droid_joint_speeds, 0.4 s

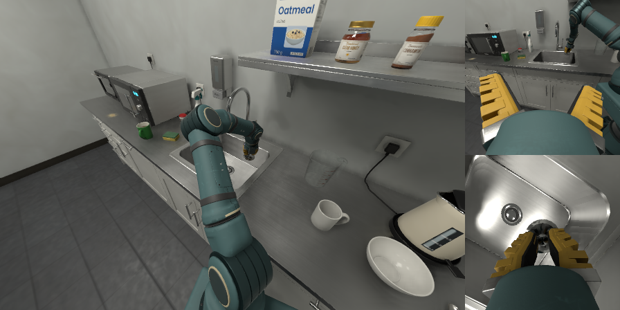R joints 31 43 -74 93 70 46 122, 189 -769 954, 12 -32 -94, -93 -36 1, 13. L joints 3 25 -5 107 67 82 35, 511 79 1183, -4 -100 -7, -97 5 -22, 87. Torso joints 112. Camera 40 -80 1519, 27 -72 -64, -94 -35 0

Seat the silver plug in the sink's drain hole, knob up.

[0.02, 0.36, 0.23, -0.29, 0.12, -0.14, 0.23, 0.92, 0.00, 0.00, 0.00, 0.00, 0.00, 0.00, 0.00, 0.00, 0.001]
